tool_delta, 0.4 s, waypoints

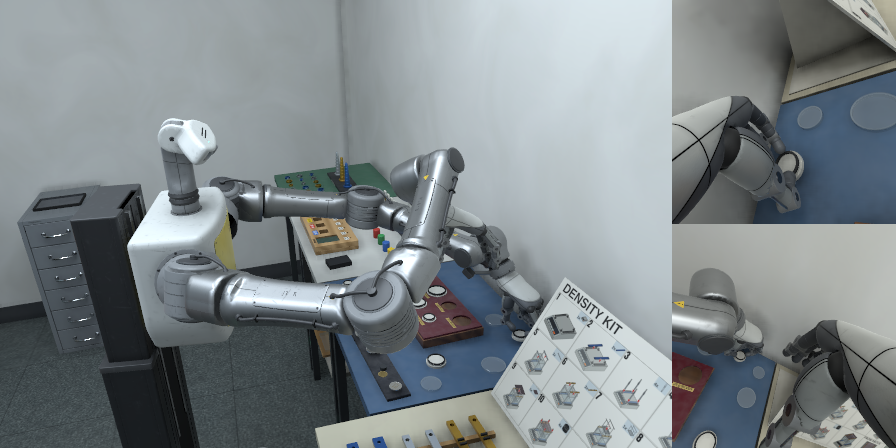R 237 578 1070, 0 100 0, 100 0 7, 104, tips 9 -10 133, 25 112 135, 7 113 135, -11 113 131. L 400 824 1147, 2 100 -2, -67 3 74, 15, tips 16 -29 123, 18 -72 124, 7 -49 67, -11 -46 60. Base. Camera 851, -3 40 91, 100 6 0

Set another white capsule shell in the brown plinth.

R500500500 L501529463500500493485t500491498i501509496m500500500r500500500 B500500500
